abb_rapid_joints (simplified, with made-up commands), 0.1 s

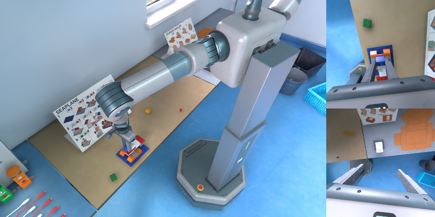R joints -4 124 8 123 121 -75 33, 414 -437 550, 0 0 -100, 0 -100 0, 128. L joints 54 97 -116 113 -120 33 -44, 200 605 93, 0 0 -100, 97 25 0, 31. Torso joints 886. Base. Camera -468 846 1168, 54 -40 -74, -59 -80 0
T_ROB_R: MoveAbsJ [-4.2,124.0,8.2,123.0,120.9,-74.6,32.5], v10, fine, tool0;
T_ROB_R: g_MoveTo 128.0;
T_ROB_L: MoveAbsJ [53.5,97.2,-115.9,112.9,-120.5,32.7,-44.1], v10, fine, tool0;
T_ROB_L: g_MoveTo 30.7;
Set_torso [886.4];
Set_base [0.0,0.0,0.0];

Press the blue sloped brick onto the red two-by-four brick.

T_ROB_R: MoveAbsJ [-4.0,124.0,8.1,123.0,120.8,-74.6,32.6], v10, fine, tool0;
T_ROB_L: MoveAbsJ [53.0,96.0,-116.8,111.6,-121.8,31.4,-42.6], v80, fine, tool0;
T_ROB_L: g_MoveTo 20.7;
Set_base [0.0,-0.1,0.0];
